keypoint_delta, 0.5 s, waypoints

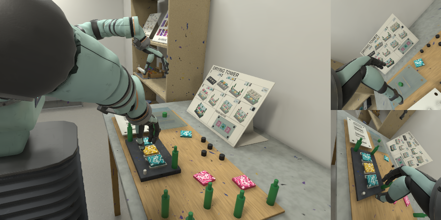R -43 311 523, -1 100 2, 53 -1 85, 32, tips 13 17 105, 20 62 106, 5 61 105. L -35 177 886, 0 100 0, -93 0 -37, 81, tips 13 10 103, 18 -89 104, 3 -90 105. Base. Camera 450, 1 37 93, 100 -3 0

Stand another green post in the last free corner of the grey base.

R555535369500499500501501489t500500500i500501499m500500500 L500500500500501499500501499 B500500500
